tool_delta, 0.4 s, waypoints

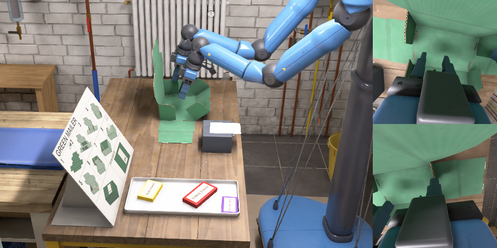R -50 919 1973, -29 96 0, 2 0 100, 0. L -15 911 1811, -32 95 2, 4 -1 100, 42. Base. Camera 1008, 0 51 86, 100 0 0

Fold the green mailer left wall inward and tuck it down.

R499500510500498500501 L452439456501507500458 B500500500
